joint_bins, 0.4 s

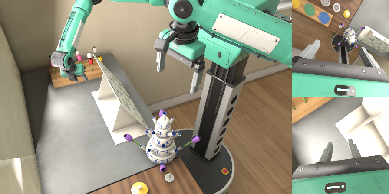R joints 85 57 -116 86 93 -87 161, 501 -471 987, -43 -17 -89, -69 69 20, 43. L joints 116 40 -89 100 -67 103 -117, 541 178 1419, 1 -1 -100, 0 -100 1, 110. Torso joints 832. Base. Camera 980 517 1862, -50 -52 -69, -73 68 2

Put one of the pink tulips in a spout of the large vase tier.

128 159 128 123 112 133 128 99 128 128 128 128 128 128 128 255 128 128 128 128
